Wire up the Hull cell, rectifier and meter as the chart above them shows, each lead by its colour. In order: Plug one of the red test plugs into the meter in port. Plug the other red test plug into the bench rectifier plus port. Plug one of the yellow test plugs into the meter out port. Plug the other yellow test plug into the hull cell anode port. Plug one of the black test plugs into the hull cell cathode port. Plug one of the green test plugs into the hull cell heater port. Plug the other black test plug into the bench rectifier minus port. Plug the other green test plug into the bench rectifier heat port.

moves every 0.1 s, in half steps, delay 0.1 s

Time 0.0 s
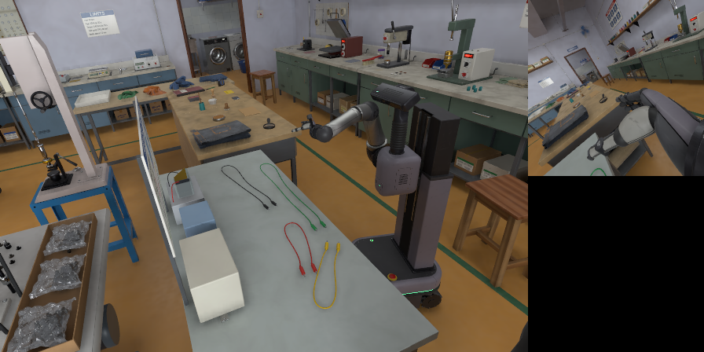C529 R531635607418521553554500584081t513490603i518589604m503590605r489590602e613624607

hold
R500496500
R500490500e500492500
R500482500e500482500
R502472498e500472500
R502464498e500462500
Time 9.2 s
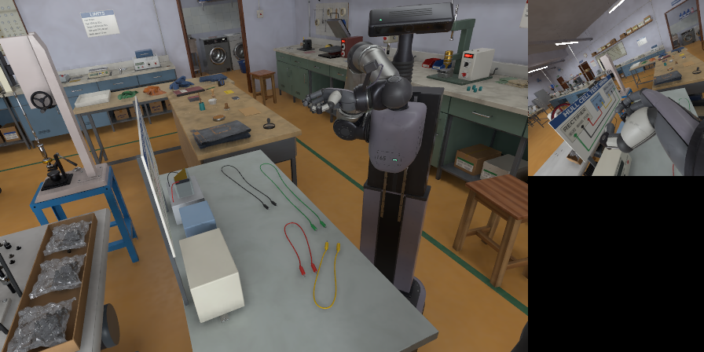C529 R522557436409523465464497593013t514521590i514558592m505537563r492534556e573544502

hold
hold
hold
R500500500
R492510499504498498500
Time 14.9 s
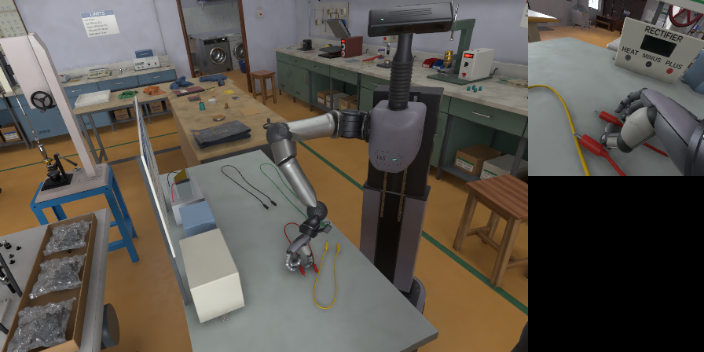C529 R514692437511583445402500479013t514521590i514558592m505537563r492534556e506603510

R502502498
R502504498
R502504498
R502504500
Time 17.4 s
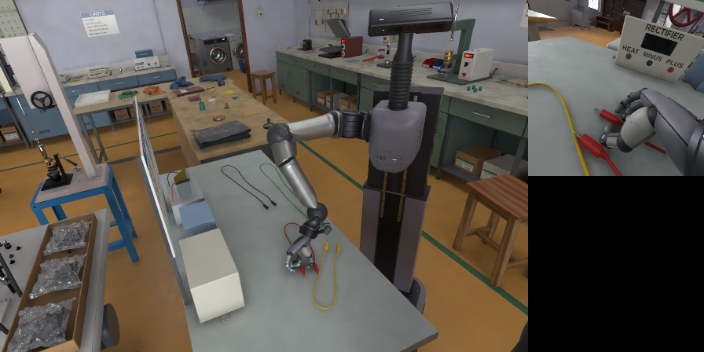C529 R514693437511583445402500479013t515522590i514557591m505537563r492534556e506604509

Ri500501501
hold
hold
hold
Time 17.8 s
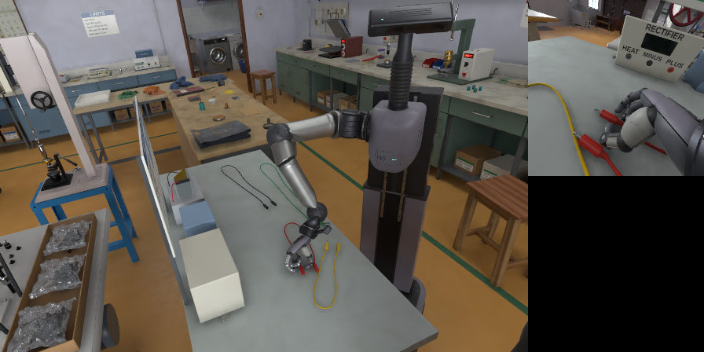C529 R514693437511583445402500479013t514521591i514558592m505537563r492534556e506604509

hold
Rt500505500i500495500
hold
Ri500495500
Ri501495500
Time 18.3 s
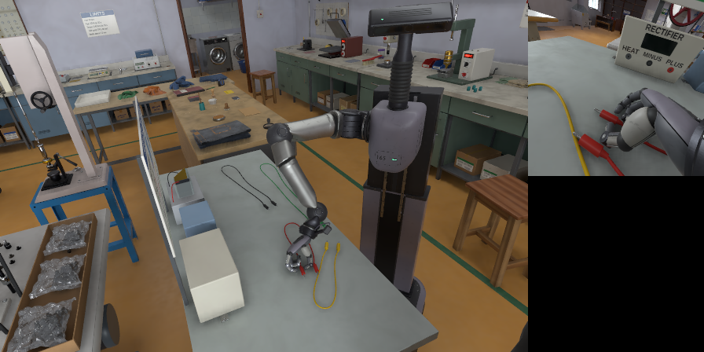C529 R514693437511583445402500479009t515524591i514555592m505537563r492534556e506604509

Ri501495500
Rt500498500i501495500
Rt499496500i500495500
Rt500498500i500498500
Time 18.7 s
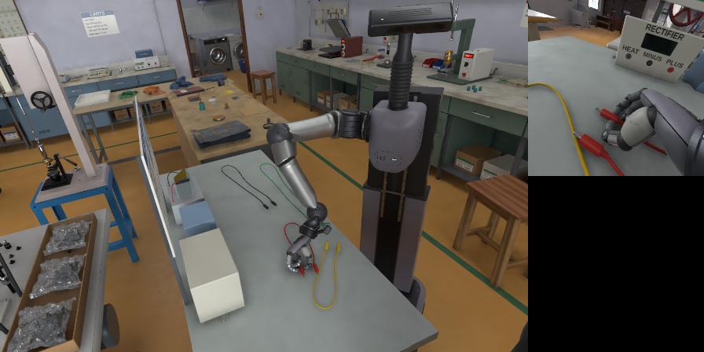C529 R514693437511583445402500479005t515525591i516549592m505537563r492534556e506604509

R504500500t500504499i500497498m500500499r500500499
Rt500507498i501496497m500500497r500500497
R504496500
R502488498t500506498i501495498m500500497
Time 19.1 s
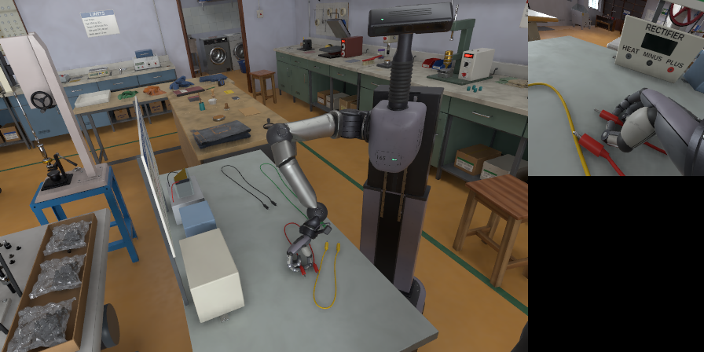C529 R514693437511583445402500479003t515526590i516547591m505537561r492534554e506604509

R498476504502508500500m500500497r500500498
R490460515502522500500i501494498r500500498
R476450536502536498500t501506498i501494497m500500497r500500498
R455446562500548496500r500500498
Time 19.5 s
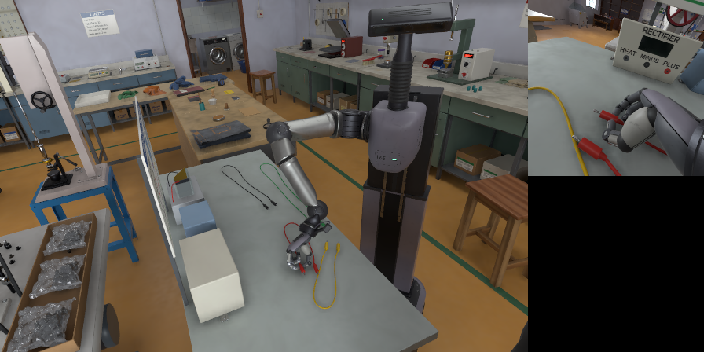C529 R513689438508583445401500486003t514527590i516547592m505537558r492534552e506600511

R437452584500556496500t501507497m500500497r500500498
R423462598500560496500t501508497i501493496r500500498
R416474604500562496500t502509496i502492495m500500498r500501498
R412482605500562496500t502510495i502490494m500501498r500501498e490504591
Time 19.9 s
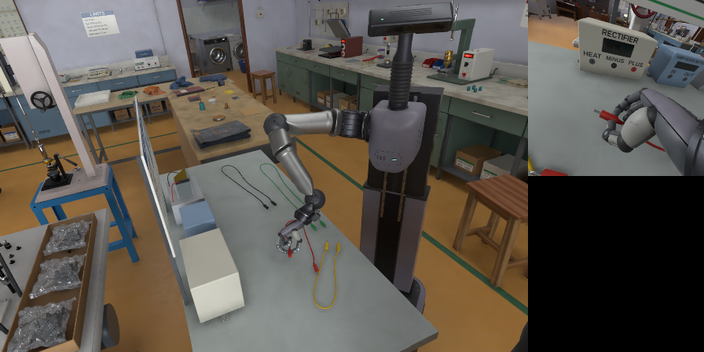C529 R503682449495583445401502512002t514527590i516546592m505537555r492534550e504597520

R408488605500562496500t502512494i502489493
R404492602500562496500i501488492r500501499
R401496598500562496500t502511495i501490494r500501499
R397500594498560496500t501507497i501494496m500500499
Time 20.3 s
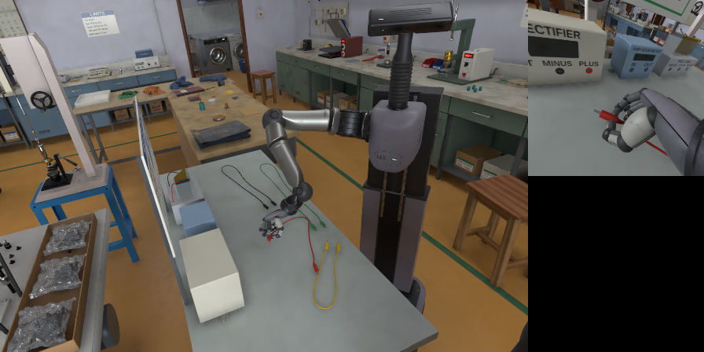C529 R485680469477584450413506550002t514527590i516546591m505538553r492535548e503598537

R394504587498560496500t501506497i501494497r500501499
R391508579498560496500t501505498i501495498
R393510563498562498500t501506497i501494497
R401510544498562498500t501508497i501493496
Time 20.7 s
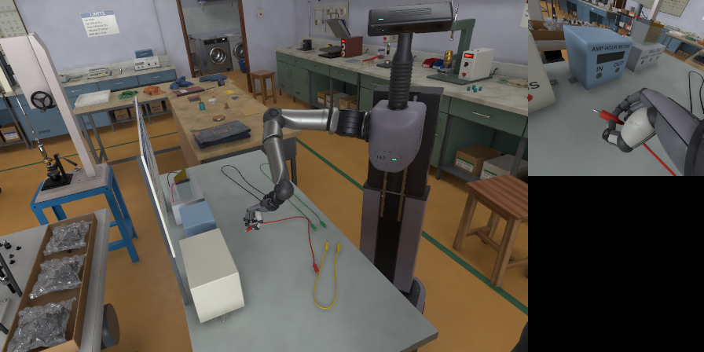C529 R470681482465584458432508573003t515527590i516546592m505538552r492536547e504600543

R415510523496558498500t502509496i502492495
R433510507496550498500t502510495i502490494
R456506497498536500500t502512495
R476502495t501513494i501488493
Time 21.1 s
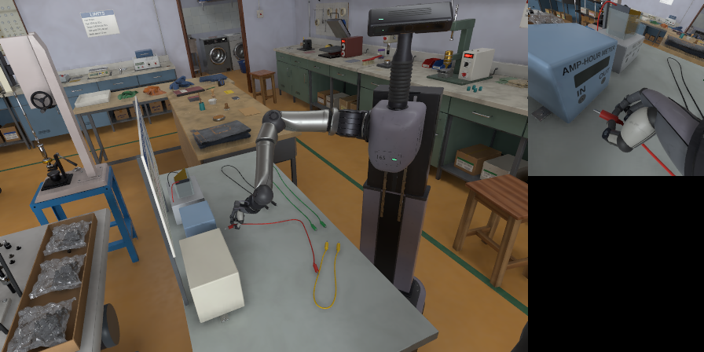C529 R454683488455584470460511591003t515527590i517546592m505538552r492537547e503600535

R492500497
Rt501509496i500491495
Rt501505498i500495497
hold
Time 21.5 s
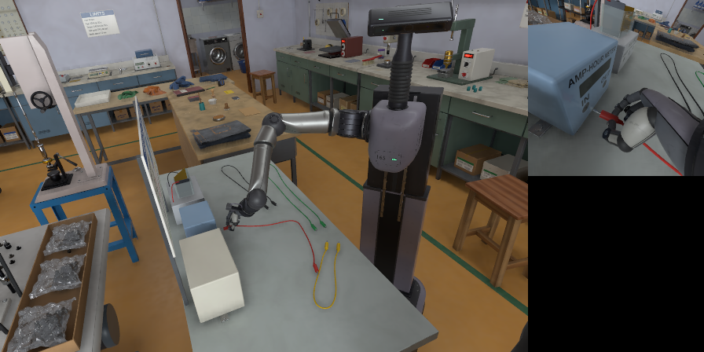C529 R451684487453584474468511594002t514527590i515546592m505538552r492537547e503601531

R502498498500502500500
R498500498
R494502495500506498500
R491502493500506498500
